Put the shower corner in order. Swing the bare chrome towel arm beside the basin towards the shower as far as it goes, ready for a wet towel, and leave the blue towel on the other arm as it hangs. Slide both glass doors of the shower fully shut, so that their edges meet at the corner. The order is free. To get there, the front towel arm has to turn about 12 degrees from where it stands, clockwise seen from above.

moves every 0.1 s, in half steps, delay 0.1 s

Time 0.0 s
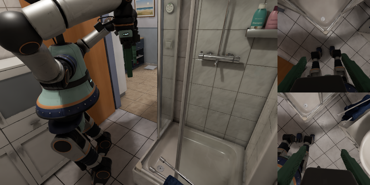C529 R484549381500600500516500401080e429506338 L486563465500600501516501401080e449514524

hold
R501500497
R504504491499504498500
R507510477498512497500
R513516461498518497500
R516522447497524495500
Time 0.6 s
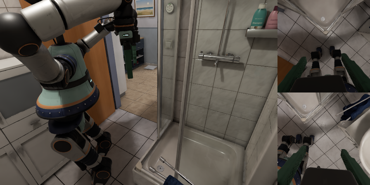C529 R485550379501600499512499401080e429507337 L486563465500600501516501401080e449514524

R518532432496532493500e481526474
R518542420495538492500e477532472
R516552414493540493500e480540468
R515562408493542493500e481548467
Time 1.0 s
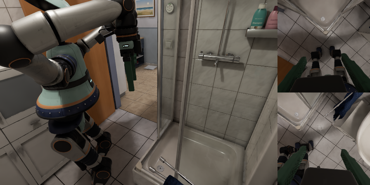C529 R488556364505600496489497401080e425513332 L486563465500600500516500401080e449514524

R512574407493544493500e481556467
R508586409492544495500
R507598417491542496500
R506606432490540495500
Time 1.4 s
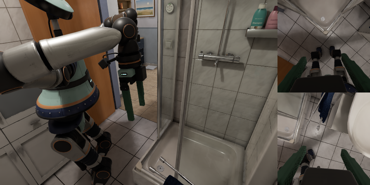C529 R491572344507599489458493410080e421525324 L486563465500600500516500401080e449514524

R507610448490536495500e500576481
R509614466490530495500e510576489
R514614484488524493500e516580492
R518608503488518493500
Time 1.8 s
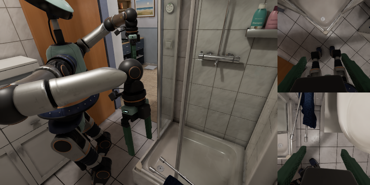C529 R492593333507598481437490423080e421542320 L486563465500600500516500401080e449514524

R525602520489512490500e530574507
R527596535488508489500e532570513
R533578548489502486500e535562518
R535568558490498485500e537554521
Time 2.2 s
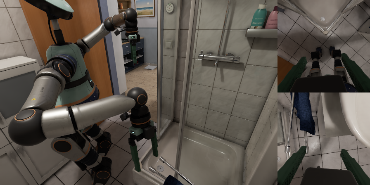C529 R497619336510595471427488433080e427559321 L486563465500600501516501401080e449514524

R537556562492496484500e536548522
R538544566494494483500e537540524
R533534567496492483500e535532525
R530524562496490483500e528524522
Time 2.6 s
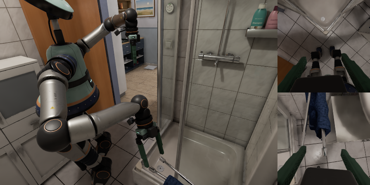C529 R505632350522591466427492432080e436570327 L486563465500600501516501401080e449514524

R524518553498492485500e523518518
R521512544500494488500e520514516
R514508534499494491500e515512512
R508504521e509506506
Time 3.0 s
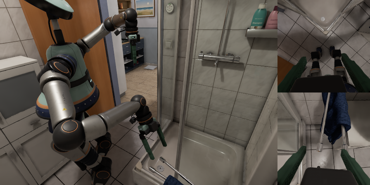C529 R510636361533588466431498428080e441574331 L486563465500600501516501401080e449514524

hold
R501498502
hold
hold
R506516494500500500460 L510496512505494492460
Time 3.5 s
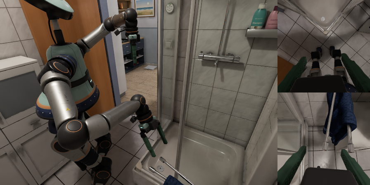C529 R512636364536587466432500427080e443575332 L486563465500600501516501401080e449514524

R510534486501500497460 L522490527509488485460
R513550482501498497460 L530484540511484481460
R516558480500498500466 L537482547514482477466
R524558485 L540482551517480475500
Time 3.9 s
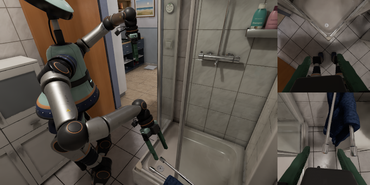C529 R514643362537586466432500426059e442577332 L490561470509599506523504403056e447512526

R530550495 L540480551516478473500
R541530516 L540480551516478473500
R551508536 L541478552516480473500
R557498542 L540480551517480475500
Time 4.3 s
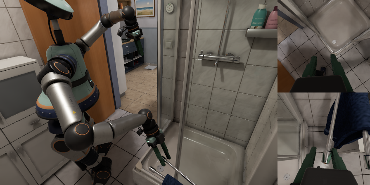C529 R520653361537587466433500426034e446582337 L499557481526594521540509409031e443508527

R555498538 L537478550517480475500
R545498530 L537478550516480473500
R536498522 L537478550516480473500
R527498516 L536478553516478473500
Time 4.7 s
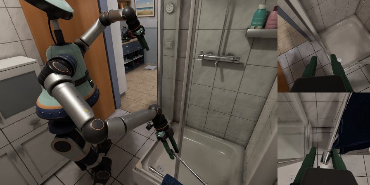C529 R530653368537587466433500426034e454586347 L506553491538586535553511416031e441505527

R518500510 L538476552516478473500e494488490
R509500506 L537476550517480475500
L536478548517480475500
L535478551516480473500
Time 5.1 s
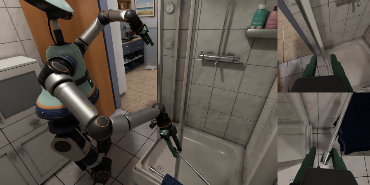C529 R535653371536587465432499427035e457586350 L515547503548570553569508428031e440503526

L534478549514480474500
L530480543512482478500
L523486533511486484500
L513492520
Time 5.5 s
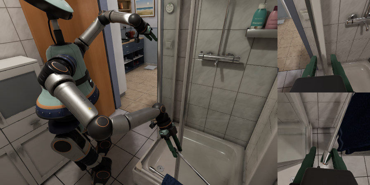C529 R535653371536586465432499427035e457586350 L522542514550554567579501439031e441503523

L504498507503498498500
hold
hold
hold
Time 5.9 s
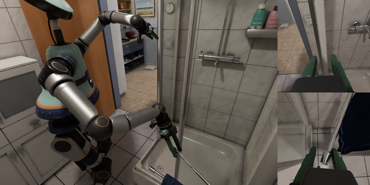C529 R535653371536586465432499427035e457586350 L524541516550550571582500442031e442504522

hold
L503502501
L504504500
hold
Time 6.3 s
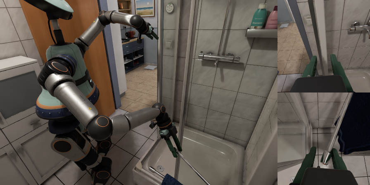C529 R535653371536586465432499427035e457586350 L524541516550550571582500442031e442504522

hold
hold
hold
hold
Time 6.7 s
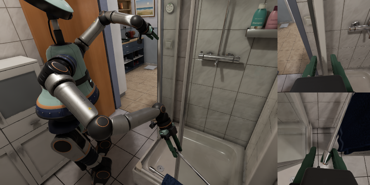C529 R535653371536586465432499427035e457586350 L524541516550550571582500442031e442504522

hold
hold
R496476517502498499505 L514500522
R485452529501498497511 L529500541
R480430543500498496500 L537502557497500499500
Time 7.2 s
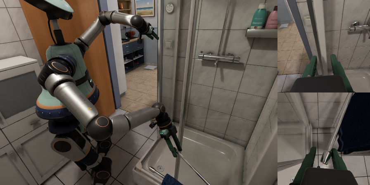C529 R534652372537587466432499426039e457586350 L525541517550550571582501442031e442504523

R481422552496496493500 L538500559
R493426564492496491500 L530498543
R502432574491494489500 L516500521500502500469
R507432578490494488500e544472543 L507498507
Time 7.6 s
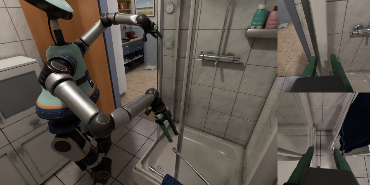C529 R531636383542584464434501425046e459583351 L532541529550551570582500442031e443507527

R508430580490494488500e552450545 L501498502
R510432579490494488500e553440549
R509432577490494488500e549434554
R509430577490494488500e544430562
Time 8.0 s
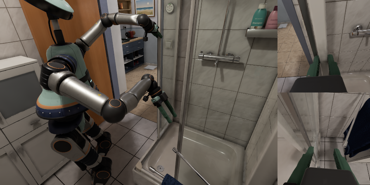C529 R533621401551576461438501422046e470574361 L533541530550551570581501442018e443508527

R508432576491494489500e539430568
R506444565492496491500e528434558
R505456549495496492500e518442548
R503476527
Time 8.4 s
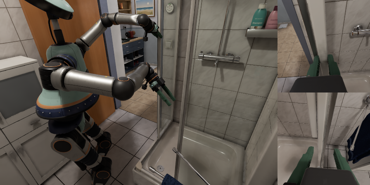C529 R535607416559568457441500419046e478559374 L533541530550551570581501442018e443507527

R501492509
R500500500500500500500
hold
R502500499 L496502498
R519500488e500490496 L485502481
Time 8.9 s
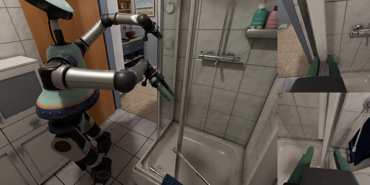C529 R536604420561567457442501418046e479555378 L533541530550551570581501442018e443507527

R536500475498500501500e499476491 L471502462
R548498464 L457502440
R551496460 L450502432
R538496471 L461502447
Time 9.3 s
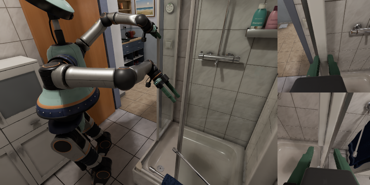C529 R543604415561567456442499419046e479552376 L529541524550550570581501442018e442506525

R519498485500500500500 L476502470
R507500496 L490502488
R502500499
hold
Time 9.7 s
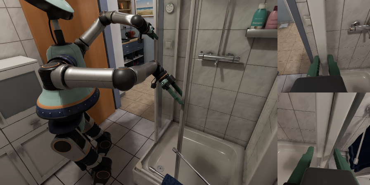C529 R549604411560567456442499419046e479552375 L525541517550550570581501442018e442504523

R499498498500500500460 L494502494499500498518
R497498499500500500460
R497498499500500500461
hold
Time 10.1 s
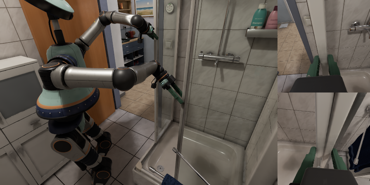C529 R549604411560567457442499418033e479552375 L525541517550550570581501442018e442504523

hold
hold
hold
hold
